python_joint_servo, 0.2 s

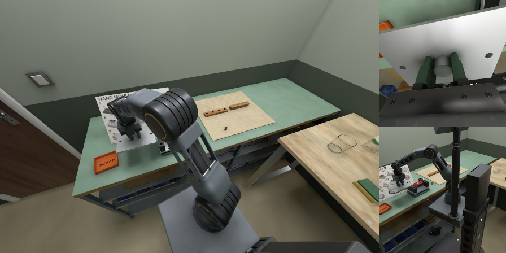R joints -23 27 93 0 61 31, 504 187 172, -1 0 -100, -15 -99 0, 29. Torso joints 529. Base. Head -28 48. Camera 10 130 696, 59 -32 -74, -47 -88 0
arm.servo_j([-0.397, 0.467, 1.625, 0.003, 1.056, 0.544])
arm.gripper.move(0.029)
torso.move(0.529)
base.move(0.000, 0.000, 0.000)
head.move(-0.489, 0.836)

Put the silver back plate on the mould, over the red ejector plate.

arm.servo_j([-0.328, 0.386, 1.676, 0.002, 1.087, 0.476])
arm.gripper.move(0.019)
